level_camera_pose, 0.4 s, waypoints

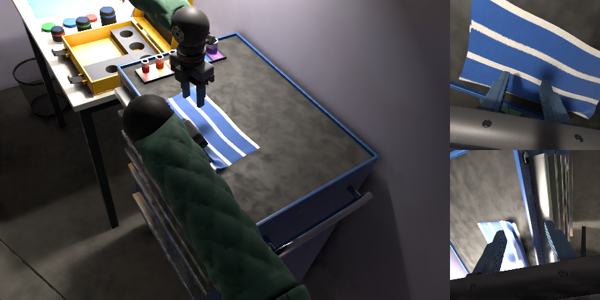R -11 622 489, 36 90 25, -73 44 -52, 56. L -25 653 754, 6 100 0, 73 -5 -68, 44. Base. Camera 1688, 7 75 66, 100 -9 0
R497655372536590525427544448056 L494663438506600500573495432044 B500500500

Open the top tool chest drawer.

R497656372534590526427543447056 L503668431501600500559499419044
